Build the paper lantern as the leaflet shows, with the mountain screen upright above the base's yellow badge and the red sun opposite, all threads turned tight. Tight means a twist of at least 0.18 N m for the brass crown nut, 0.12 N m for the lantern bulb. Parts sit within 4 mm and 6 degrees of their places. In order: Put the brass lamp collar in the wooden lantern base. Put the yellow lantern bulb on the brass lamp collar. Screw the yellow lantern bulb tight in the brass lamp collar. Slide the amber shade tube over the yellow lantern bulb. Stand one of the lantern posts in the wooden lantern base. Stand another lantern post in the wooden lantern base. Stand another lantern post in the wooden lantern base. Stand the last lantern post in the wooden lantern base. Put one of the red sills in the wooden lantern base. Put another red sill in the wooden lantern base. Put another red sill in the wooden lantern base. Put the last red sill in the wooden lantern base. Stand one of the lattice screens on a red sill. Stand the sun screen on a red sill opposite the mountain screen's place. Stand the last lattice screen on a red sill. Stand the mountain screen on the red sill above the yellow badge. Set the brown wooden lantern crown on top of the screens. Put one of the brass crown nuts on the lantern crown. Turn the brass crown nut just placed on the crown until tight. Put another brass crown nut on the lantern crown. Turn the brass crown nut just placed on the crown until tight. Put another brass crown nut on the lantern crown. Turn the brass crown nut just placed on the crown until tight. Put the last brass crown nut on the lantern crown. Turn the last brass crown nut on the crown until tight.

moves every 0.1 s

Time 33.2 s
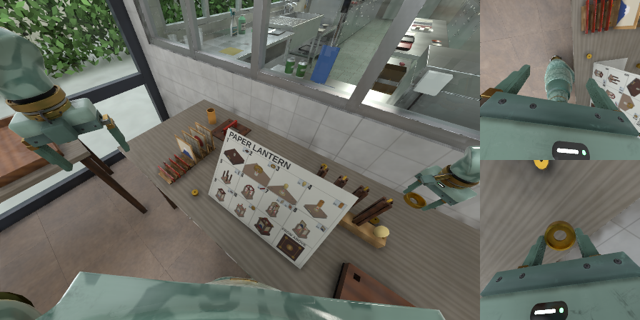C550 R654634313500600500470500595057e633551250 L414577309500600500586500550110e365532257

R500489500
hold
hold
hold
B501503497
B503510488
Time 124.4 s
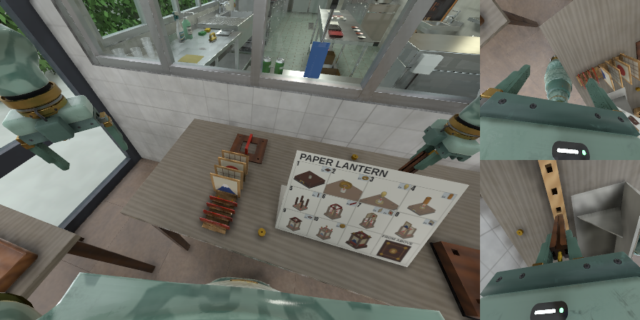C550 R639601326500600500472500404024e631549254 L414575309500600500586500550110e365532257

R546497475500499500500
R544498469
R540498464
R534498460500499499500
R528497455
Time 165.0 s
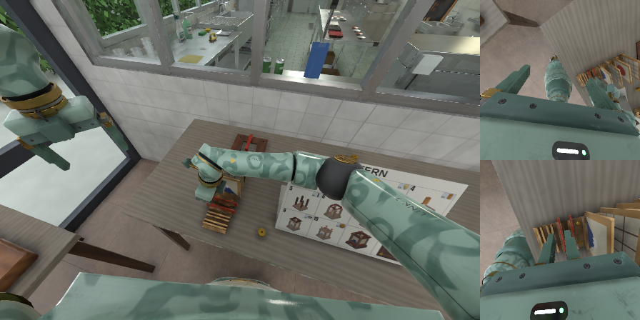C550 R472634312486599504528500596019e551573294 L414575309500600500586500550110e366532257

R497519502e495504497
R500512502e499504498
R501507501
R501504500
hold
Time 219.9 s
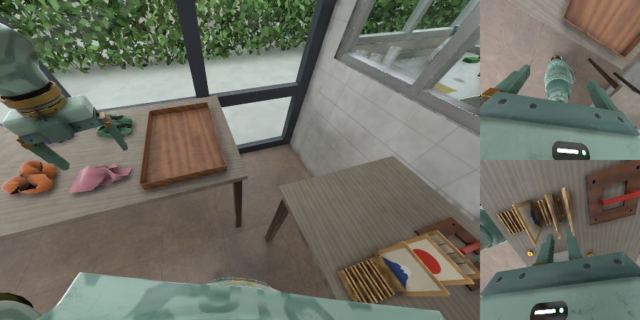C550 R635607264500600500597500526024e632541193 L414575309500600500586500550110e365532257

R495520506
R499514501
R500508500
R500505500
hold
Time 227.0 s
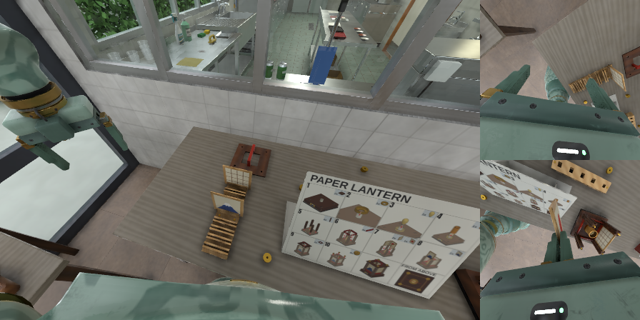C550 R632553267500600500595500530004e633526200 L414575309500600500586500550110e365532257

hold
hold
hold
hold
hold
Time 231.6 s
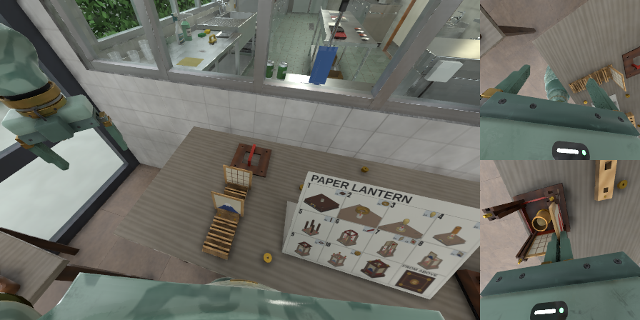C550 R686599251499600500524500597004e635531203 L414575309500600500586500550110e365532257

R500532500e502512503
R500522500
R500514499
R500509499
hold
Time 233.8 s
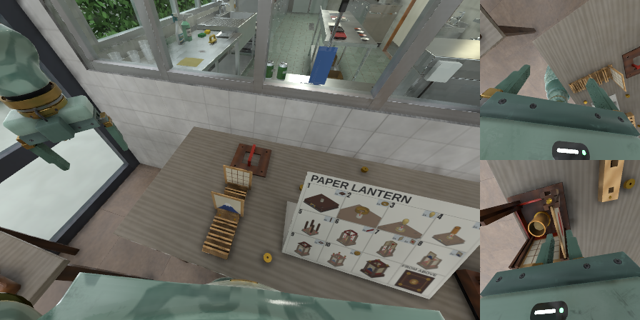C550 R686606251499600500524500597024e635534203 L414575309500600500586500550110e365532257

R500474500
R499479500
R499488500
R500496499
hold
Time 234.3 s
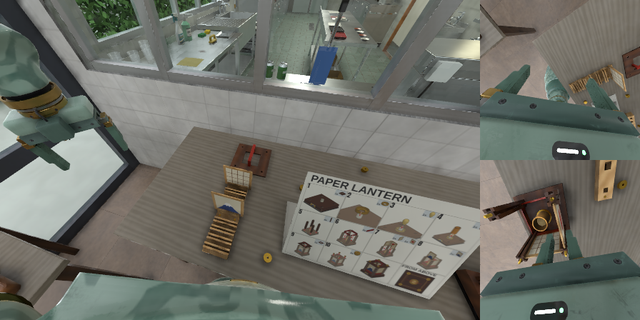C550 R686597251499600500524500597024e635531202 L414575309500600500586500550110e365532257

hold
hold
B500501504
B500504514
B500507525
B499510536
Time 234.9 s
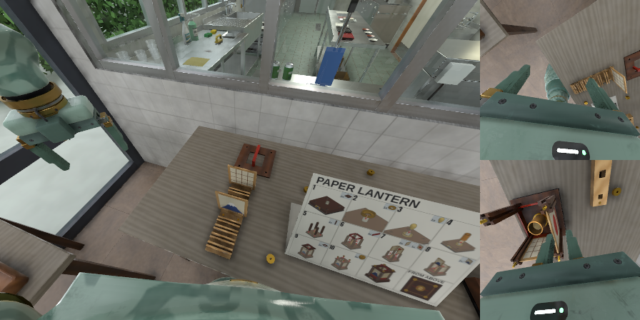C550 R686597251499600500524500597024e634531202 L414575309500600500586500550110e365532257

B499513546
B499515555
B499517562
B499519569
B499520573
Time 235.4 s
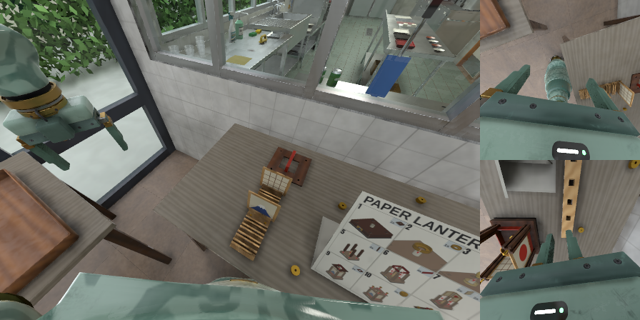C550 R686597251499600500524500597024e634531202 L414575309500600500586500550110e365532257

B498521577
R500499500 B498521578
B498521578
B498521575
B498520571
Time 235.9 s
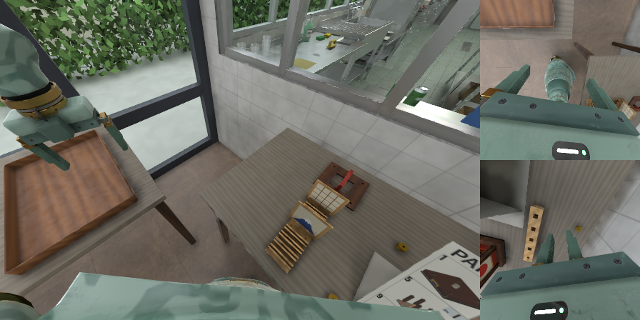C550 R686597251499600500524500597024e634531206 L414575309500600500586500550110e363532253

B499518566
B499516558
B499514550
B499511541
B500508530
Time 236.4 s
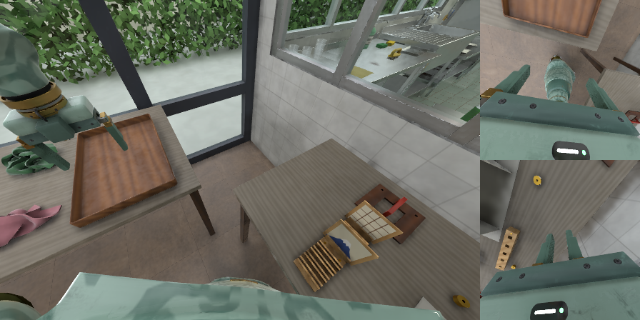C550 R686597251499600500524500597024e635531202 L414575309500600500586500550110e366532257

B500505520
hold
hold
hold
hold
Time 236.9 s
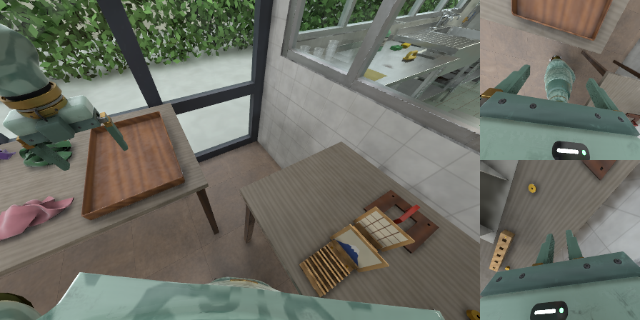C550 R686597251499600500524500597024e634531202 L414575309500600500586500550110e365532257

hold
R489500504500503500500
R478502510500507500500
R468504516500511500500
R459504521500513500500
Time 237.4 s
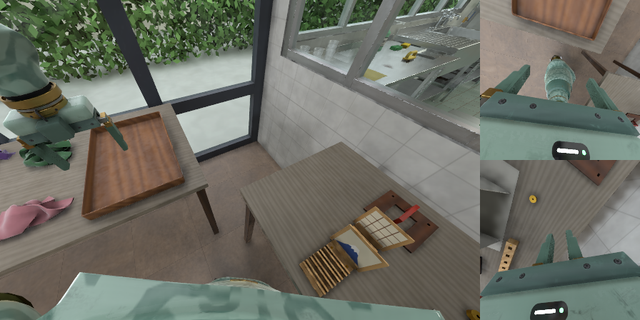C550 R680598254500600500531500595024e634530200 L414575309500600500586500550110e365532257

R454504523501515500500e498502493
R453505523501515500500e500504498
R452506524500515501500e501505501
R452506524500515501500
R452505525501515501500
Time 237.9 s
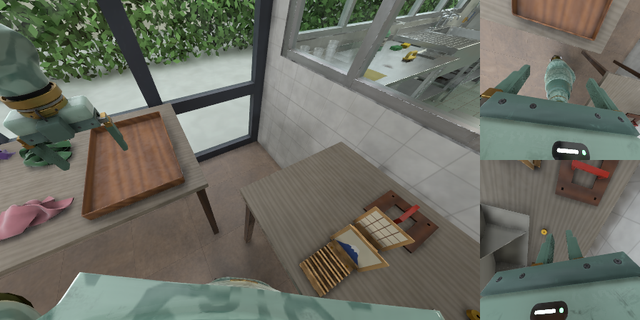C550 R652601268500600500558500581024e634531199 L414575309500600500586500550110e365532257

R452505524501516501500
R451505524500516501500
R452505524500515501500
R452505524501515500500
R453506524501515500500
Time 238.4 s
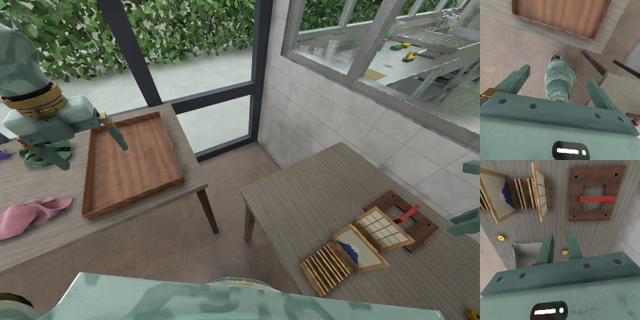C550 R626604280500600500579500561024e637536210 L414575309500600500586500550110e365532257

R459509520500513501500
R468513516500510501500
R481517509500506501500
R492519503500503500500
R498514500
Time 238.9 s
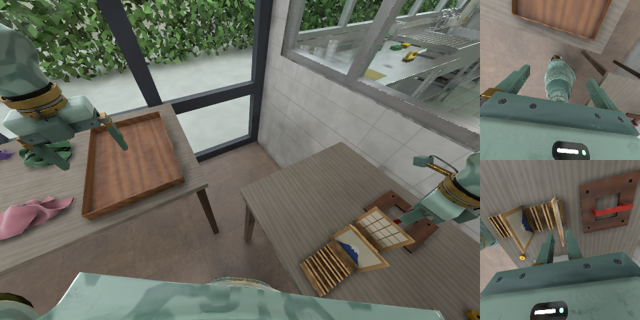C550 R611611287500600499588501548024e638541222 L414575309500600500586500550110e365532257

R500509500501500500500
R500505500
R500502500
hold
R500500500
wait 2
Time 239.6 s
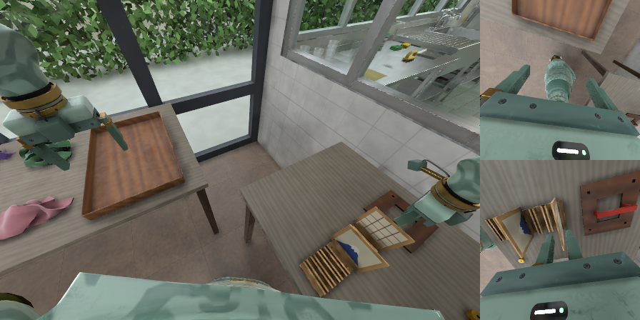C550 R611614288500600500588500548024e638541223 L414575309500600500586500550110e365532257

R498510499
R497520499
R498522499
R500519499
R500513500
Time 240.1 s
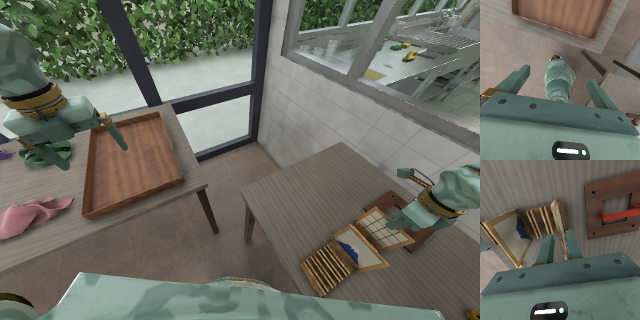C550 R610622287500600500588500548024e638544225 L414575309500600500586500550110e365532257

R500507500
R500503499
R500502499
hold
hold
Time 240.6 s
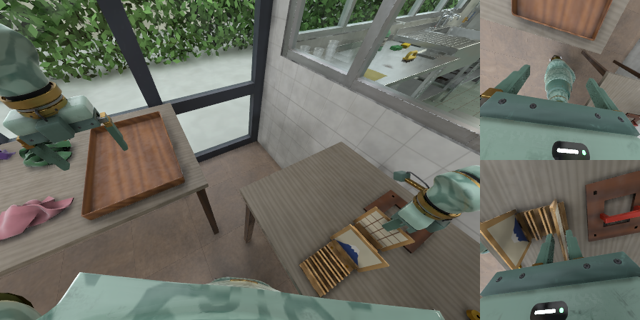C550 R610626287500600500588500548024e638544226 L414575309500600500586500550110e365532257

hold
R500499500500500500476
hold
hold
hold
R500494500
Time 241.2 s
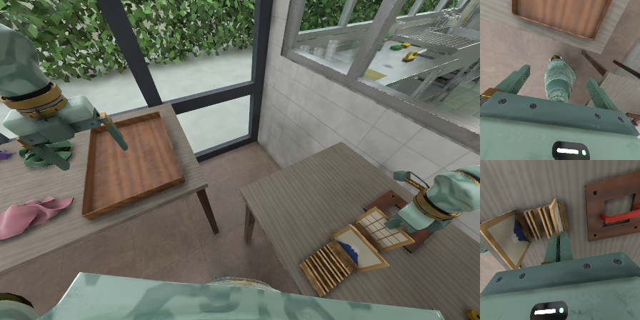C550 R610625287500600500588500548004e638544226 L414575309500600500586500550110e365532257

R500482500
R501470499500501500500
R504460498
R512456497500503500500
R522456494500507500500
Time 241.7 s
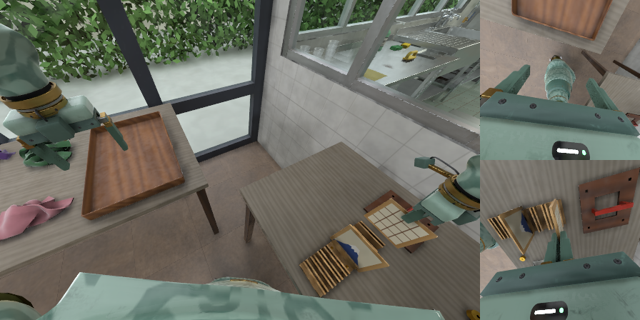C550 R613609287500600501589500546004e638540220 L414575309500600500586500550110e365532257

R530458491499510501500e499492478
R533460490499511500500e498497480
R534460490500511500500e497495483
R534460490500511500500e497493486
R534461489499510500500e498494491
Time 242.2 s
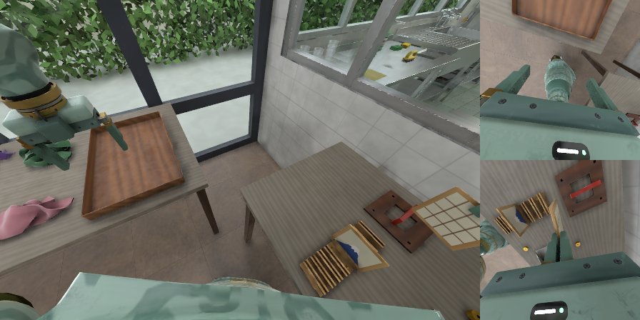C550 R630586282499600501596501527004e637535209 L414575309500600500586500550110e365532257

R534461489499510499500e499496495
R534460490500511499500
R534460490500511500500
R533462490499511500500
R532463491499511499500e500487508
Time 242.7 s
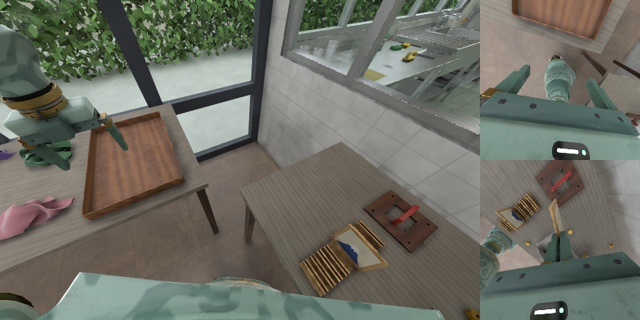C550 R647567277498600501600501510004e636532209 L414575309500600500586500550110e365532257

R529468492500509499500e499483506
R523474493500507499500e498483504
R515483495
R507493498499502500500
R502498500500501500500
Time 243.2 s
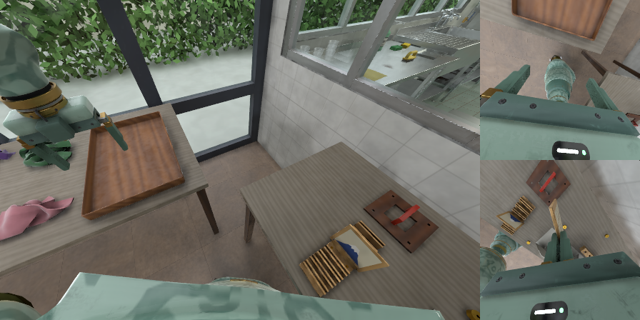C550 R659552274499600500600501496004e636525211 L414575309500600500586500550110e365532257

hold
hold
hold
B500499498
B500498491
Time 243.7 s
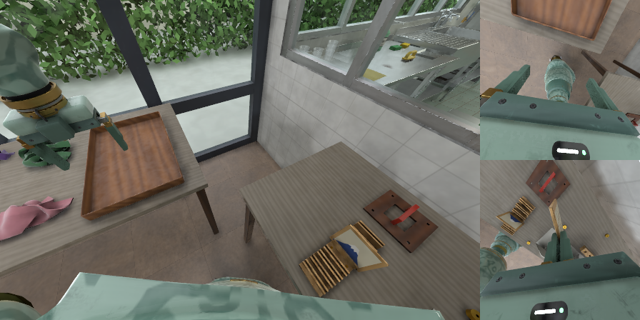C550 R659552274499600501600501496004e636526211 L414575309500600500586500550110e365532257

B500496482
B501494472
B501492463
B501490455
B501488447
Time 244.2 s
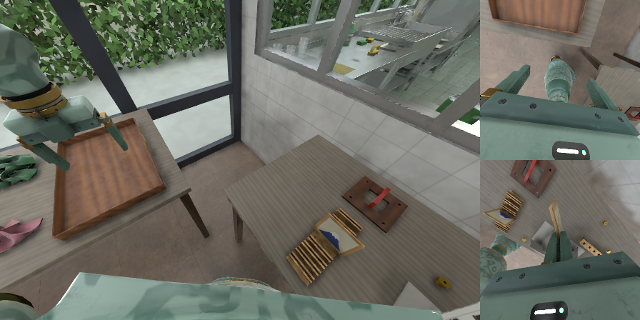C550 R659552274499600501600501496004e635526214 L414575309500600500586500550110e364532254

B500486439
B500485433
B501484429
B501484425
B501483422
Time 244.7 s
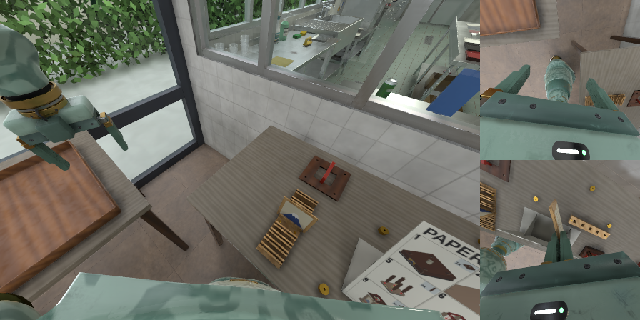C550 R659553274499600501600501496004e635526215 L414575309500600500586500550110e363532253

B501482421
B500482420
B500483421
B501483422
B501483426
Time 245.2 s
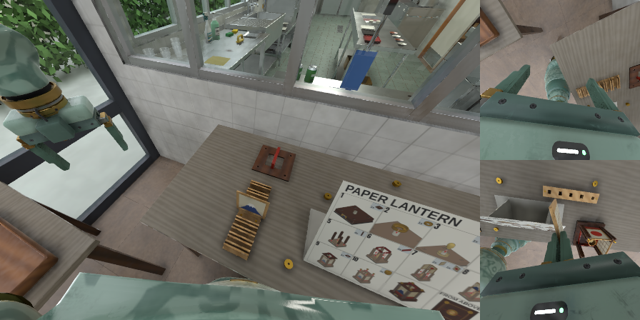C550 R659552274499600501600501496004e635526215 L414575309500600500586500550110e363532253

B501484431
B501486435
B500487442
B500488449
B501491458
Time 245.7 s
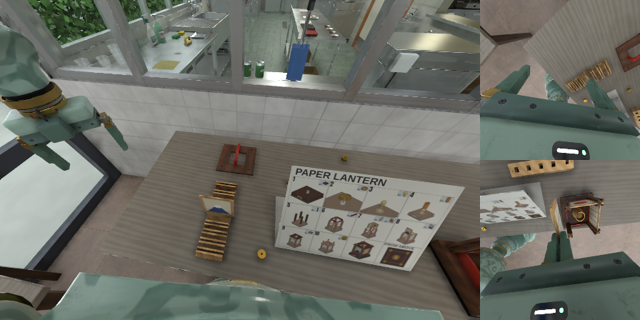C550 R659553274499600501600501496004e635526213 L414575309500600500586500550110e364532255

B501493466
B500494475
B500496484
hold
hold
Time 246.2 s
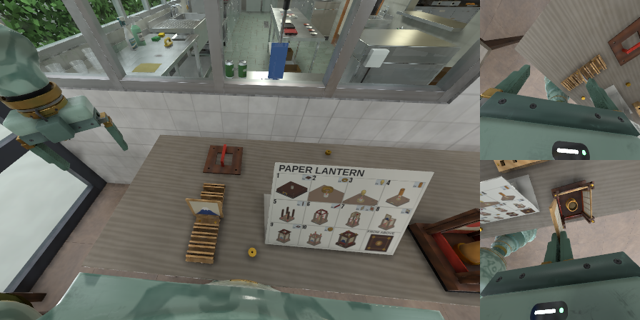C550 R659553274499600501600501496004e635526211 L414575309500600500586500550110e365532257

hold
hold
hold
R501510499
R500522499e500504494
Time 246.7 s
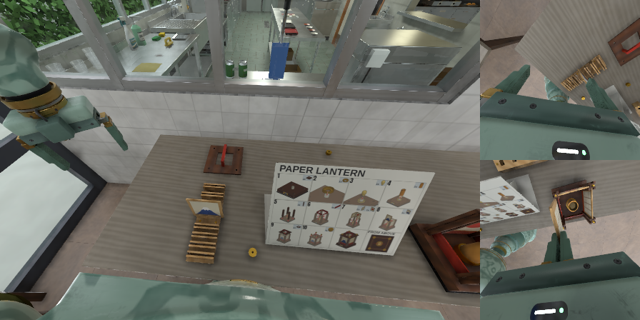C550 R659556274499600501600501496004e636526211 L414575309500600500586500550110e365532257

R500530500
R500532500
R500527500
R500518499
R499510499
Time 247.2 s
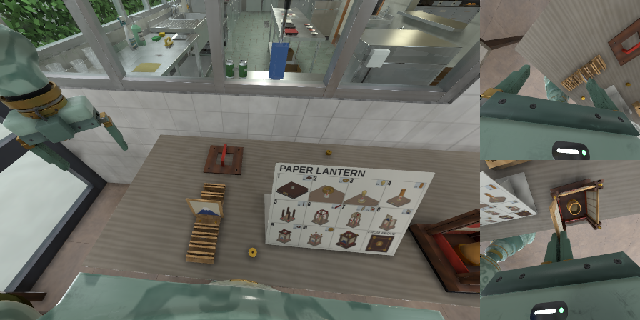C550 R659570274499600501600501496004e636529207 L414575309500600500586500550110e365532257

R499506500
R500503500
R500502500
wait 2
R500499499
hold
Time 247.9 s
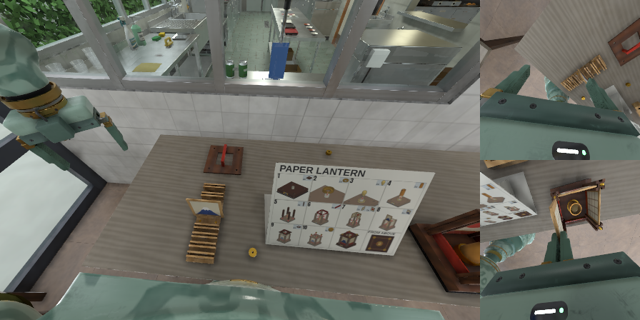C550 R659571274499600501600501496004e636529206 L414575309500600500586500550110e365532257

R500501499
R500508498
R499514496
R499514497
R499510498
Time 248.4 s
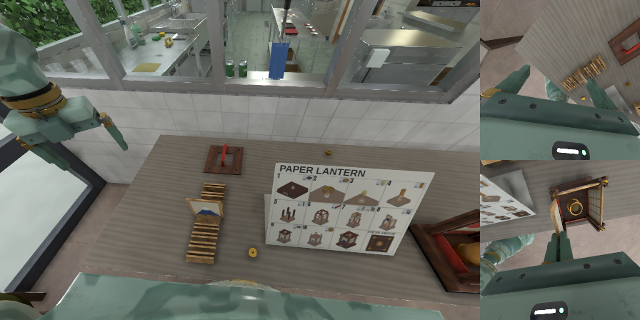C550 R659576273499600501600501496004e635530205 L414575309500600500586500550110e365532257

R499507499
R500506500
R500504500
hold
hold
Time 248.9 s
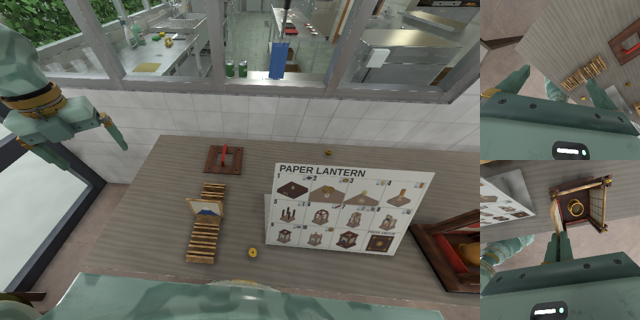C550 R658579273499600501600501496004e635530204 L414575309500600500586500550110e365532257

hold
R500512500
R500525500
R500535500e501508500
R500541499e501509500
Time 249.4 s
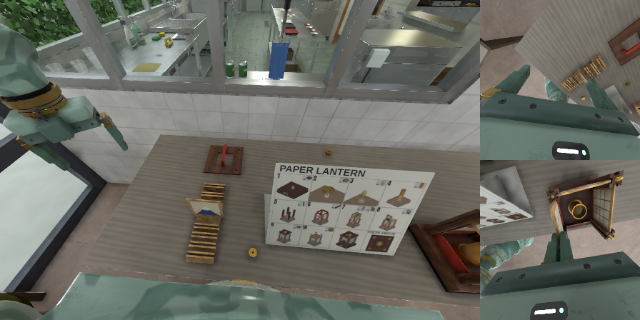C550 R658591273499600501600501496004e635532204 L414575309500600500586500550110e365532257

R500542499e501508501
R499540500
R499532500
R500523500
R500514500
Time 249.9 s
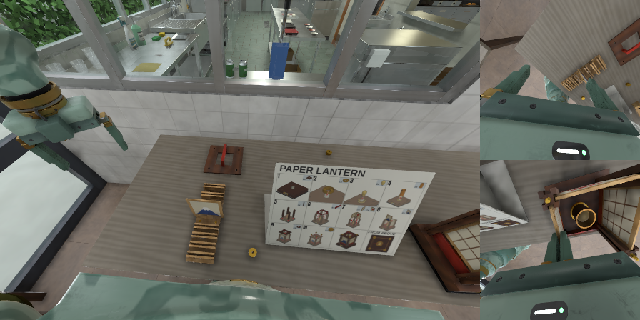C550 R658609273499600501600501496004e636535206 L414575309500600500586500550110e365532257

R500508499
R500504499
hold
hold
hold
R500501500500500500520
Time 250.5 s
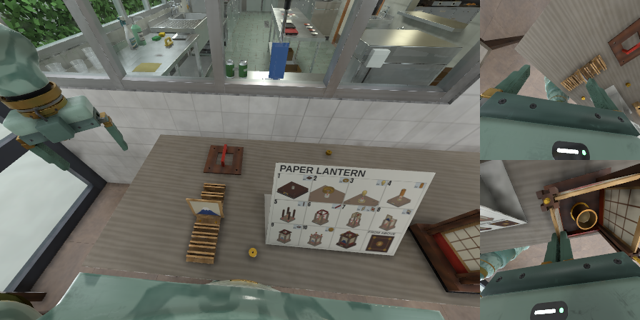C550 R658610273499600501600501496004e636535207 L414575309500600500586500550110e366532257

hold
R500500500
hold
R500492500
R499481500
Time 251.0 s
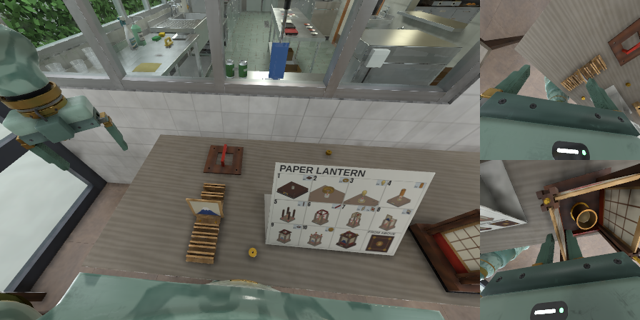C550 R658610273499600500600501496024e636535206 L414575309500600500586500550110e365532257

R495475500500499500500
R489474501500497500500
R477479504500494500500
R462488507500491500500e499500496
R451495509500489500500e500503499
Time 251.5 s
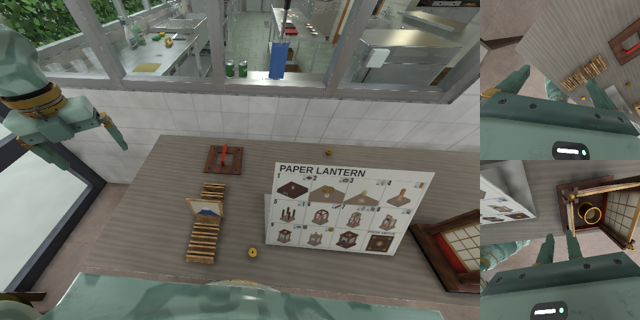C550 R648598274499600501600501505024e635533203 L414575309500600500586500550110e365532257

R447498509500488500500
R446499509500487501500
R446498510500487501500
R445498510500487501500
R445499510500487501500
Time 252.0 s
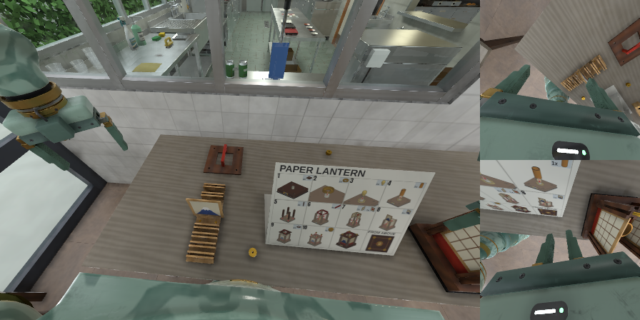C550 R619597279500600501596500528024e637535209 L414575309500600500586500550110e365532257

R445499509500488501500
R445498510500488501500
R446498510500487501500
R446499510500487501500
R445499510500488501500e495514554
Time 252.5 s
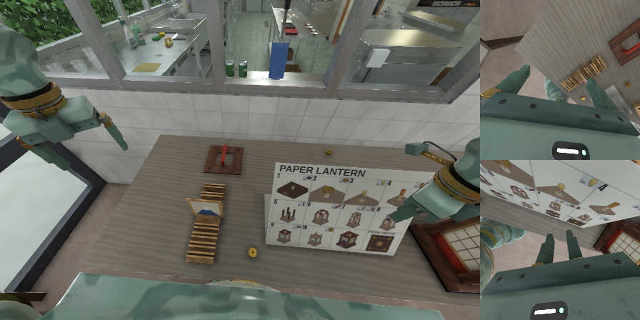C550 R589596284500600500586500551024e638542230 L414575309500600500586500550110e365532257

R446498509500488501500e489514557
R446497509500488500500e485513559
R445499508500488501500e476514561
R445498509500487501500
R446498509500487501500
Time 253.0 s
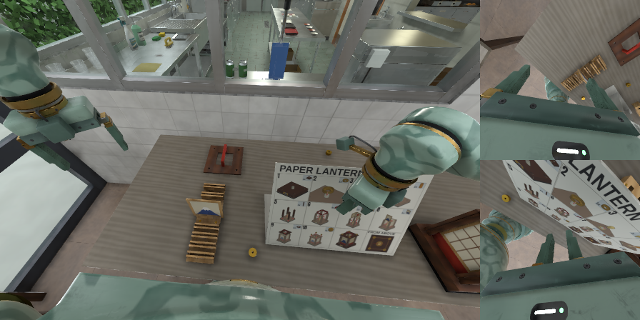C550 R563596288500600500574500567024e627550263 L414575309500600500586500550110e365532257

R446498509501487501500
R446498509501488501500
R446498509500488500500
R446498508500487500500
R446500509500487501500
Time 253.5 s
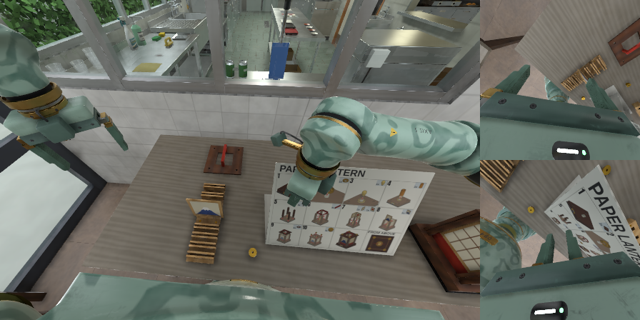C550 R530594293500600500553500585024e602551289 L414575309500600500586500550110e365532257

R446503509500488501500
R447506509501488501500
R447509509501487501500
R447510509500487501500e450505512
R448510510500488501500e450506508
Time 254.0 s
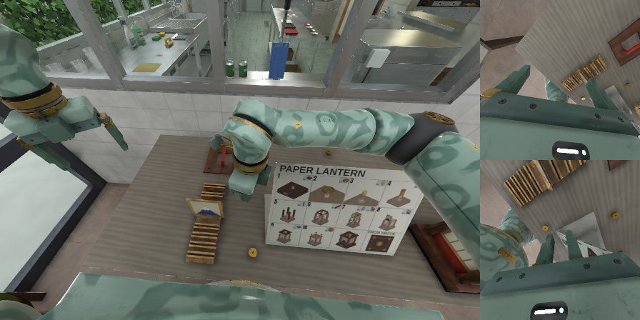C550 R501598298500600500532500595024e573551300 L414575309500600500586500550110e366532257

R448511510501488501500e450504504
R448511509501488501500e450502501
R452512508501488501500e454502498
R459514508500490501500e461505495
R470517507500493501500
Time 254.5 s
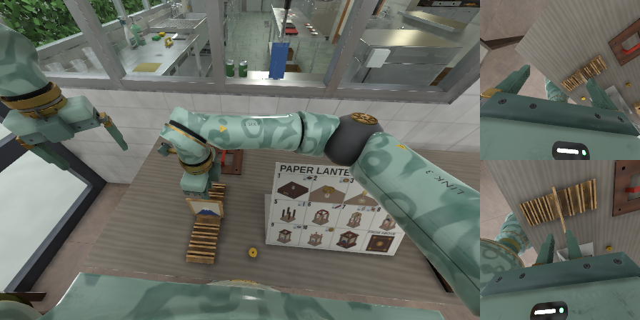C550 R476604301500600500512500599024e547552300 L414575309500600500586500550110e366532257

R485521504501496501500
R495519502
R500513501
R501507501
R501504501
